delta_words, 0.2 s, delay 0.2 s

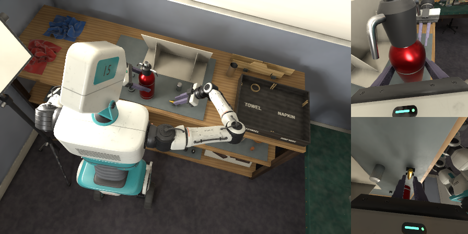R 132 1218 730, -62 77 15, -25 -1 -97, 25. L -46 1145 799, 82 56 8, 9 0 -100, 93. Base. Camera 1271, 9 89 45, 99 -10 0

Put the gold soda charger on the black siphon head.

R left 7 down 16 away 2 tipaway 0 close 25 L down 1 tipaway 0 close 10 B500500500
